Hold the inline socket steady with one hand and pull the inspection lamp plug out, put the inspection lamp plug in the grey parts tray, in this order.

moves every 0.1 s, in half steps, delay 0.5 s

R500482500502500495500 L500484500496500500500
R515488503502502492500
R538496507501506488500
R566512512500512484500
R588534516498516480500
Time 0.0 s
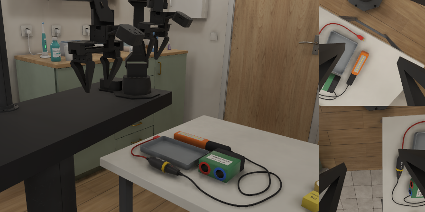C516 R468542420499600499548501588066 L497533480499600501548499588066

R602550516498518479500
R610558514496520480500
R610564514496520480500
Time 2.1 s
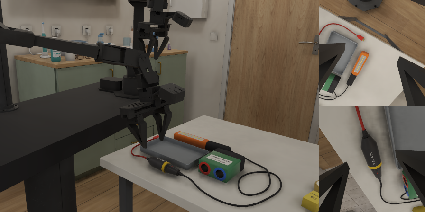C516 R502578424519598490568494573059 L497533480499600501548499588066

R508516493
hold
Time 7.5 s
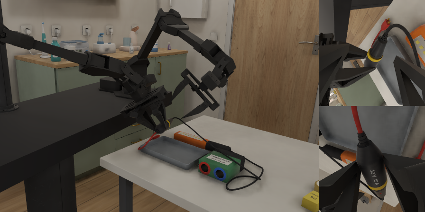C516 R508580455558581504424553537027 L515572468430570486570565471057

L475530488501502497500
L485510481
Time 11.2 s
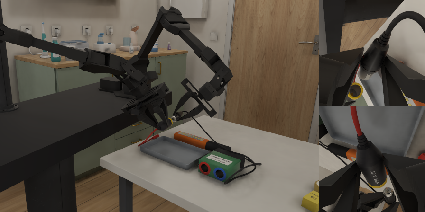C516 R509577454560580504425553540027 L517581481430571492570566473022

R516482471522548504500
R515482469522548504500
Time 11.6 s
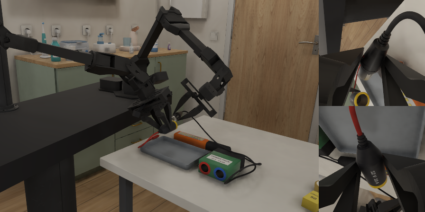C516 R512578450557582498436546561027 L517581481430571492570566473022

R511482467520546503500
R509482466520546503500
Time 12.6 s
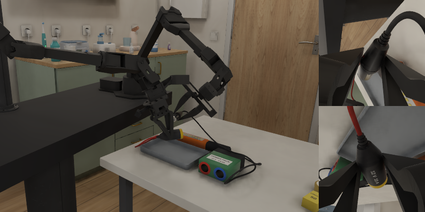C516 R513579439545588487483523596027 L517581481430571492570566473022

R492424468522548495500 L493458420483462464500
R492430468522546495500 L493456420483464464500
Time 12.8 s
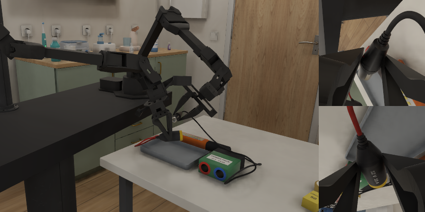C516 R513579435542590485498517599027 L517581480432572489572565476022

R491442471524546494500 L494456421482464462500
R489454472524546494500 L494452421480464463500
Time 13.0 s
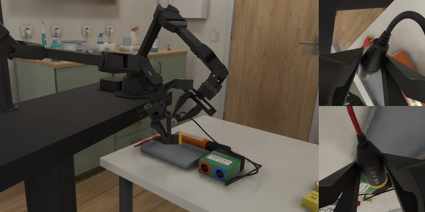C516 R512580432538591485510512599027 L516581475438576482578559482022

R489468472524546494500 L494452421480462463500
R490478473524544494500 L494454426481462465500
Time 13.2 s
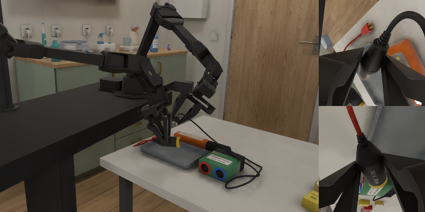C516 R511580430535592484520509598027 L515581470445580476583554487022

R492488477521540493500 L492468434484464466500
R494492480517532493500 L491482446484466466500
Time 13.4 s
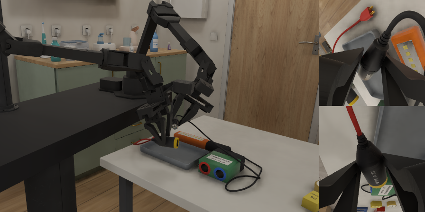C516 R510579428532593484532505595027 L515581465455584469588546495022

R501480488511522492500 L493494461486470469500
R506464494509512491500 L496500475487476475500
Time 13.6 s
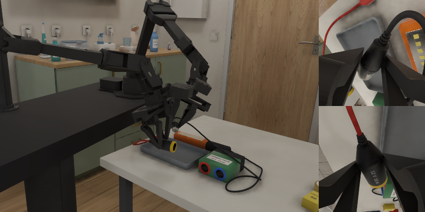C516 R507581425528595485547500588027 L514581458469587462593536506022

L499496485489486483500
L500490491492494489500
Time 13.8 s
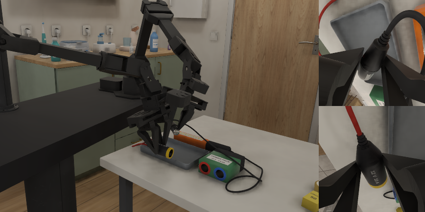C516 R506584423525596486557497582027 L514582453481588457595528516022

R513446502
hold
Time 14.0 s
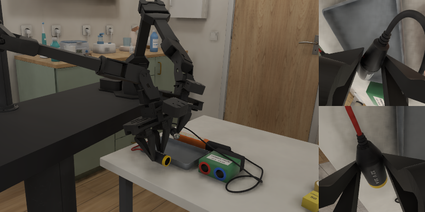C516 R505587421523596487563495578027 L514583450489589455595523523022

R513448502 L499482494
R507470501503500494500 L498490488495504496500
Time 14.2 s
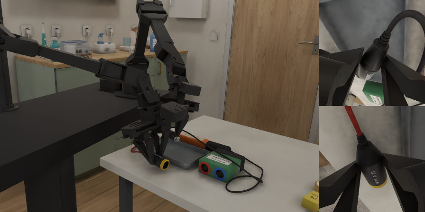C516 R504589421522597487566495575027 L513584448499588453594517530022

R503490501501500497500 L495500482494508494500
R503498501 L494508476494510494500
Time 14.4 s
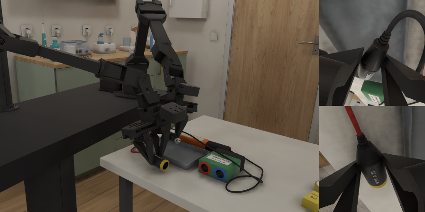C516 R504589420522597487566495575027 L513585448504587451594514532022

R507502501 L495514473494510494500
L497506474494506497500
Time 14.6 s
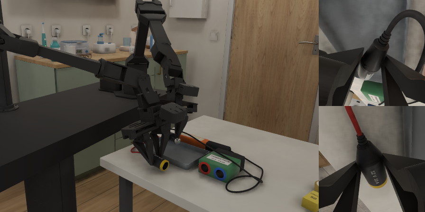C516 R504589420522597487567495574027 L513586448504587451594513532022

hold
hold
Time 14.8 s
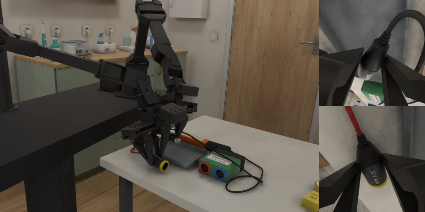C516 R503590420522597487567495574027 L513586448505587451594513532022

hold
R509470504502500495500 L501482486
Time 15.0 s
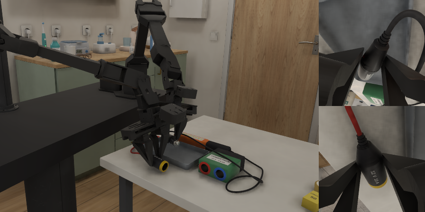C516 R503590420522597487567495574027 L513587447505587451595512529022

hold
hold
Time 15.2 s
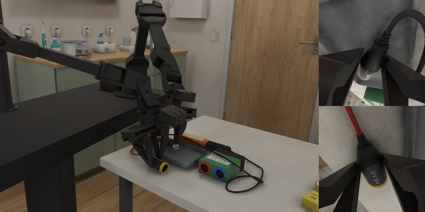C516 R503591420522597487566495575027 L512589446504587451596511527022

hold
R511470503503500494519 L501482486495500498514
hold
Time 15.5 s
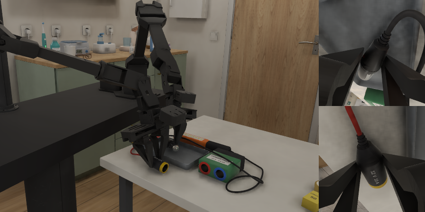C516 R503591420522597487566495575027 L512590446504587451596511527022

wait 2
R511468503 L500480487
R512442501 L499446485490502499500
